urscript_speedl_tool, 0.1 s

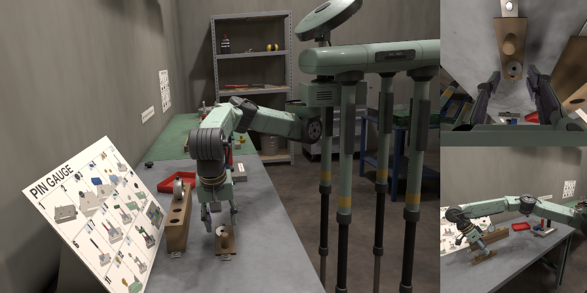R -25 394 784, 6 92 38, -100 6 1, 52. Base. Camera 446, -2 25 97, 100 7 0

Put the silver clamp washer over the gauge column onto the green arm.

speedl(in_tool([0.012, -0.003, 0.062, 0.09, -0.10, 0.06]), a=5)
rq_move(145)
set_base([0.000, 0.000, 0.00])
